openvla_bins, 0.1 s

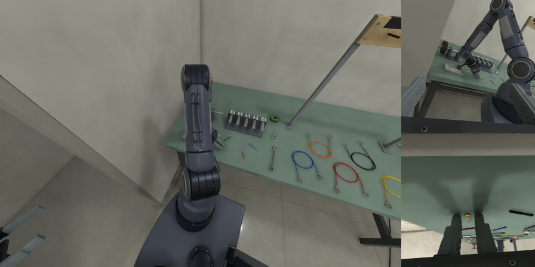R 124 78 811, 73 59 36, 33 -75 57, 16. L -434 241 353, 62 -58 53, 75 24 -62, 110. Camera 1509, 0 -60 -80

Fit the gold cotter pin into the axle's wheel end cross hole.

128 128 128 128 128 128 21 128 128 128 128 128 128 255
